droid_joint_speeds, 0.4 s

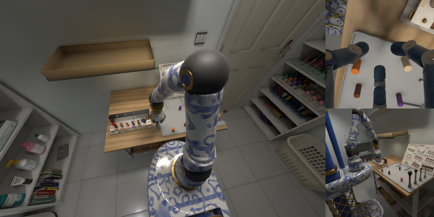R joints -3 16 16 134 -8 31 35, 369 99 121, 1 1 -100, 98 -18 1, 35, tips 0 -26 147, 22 13 147, -22 13 147. Torso joints 505. Base. Head -11 54. Camera 12 136 771, 58 -12 -80, -20 -98 0

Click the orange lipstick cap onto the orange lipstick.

[0.50, -0.03, -0.15, 0.30, 0.03, -0.28, -0.66, 0.75, 0.000, 0.000, 0.000, 0.000, 0.000, 0.000, 0.000, 0.000, 0.000, 0.000, 0.000, 0.000, 0.000, 0.00, 0.00]
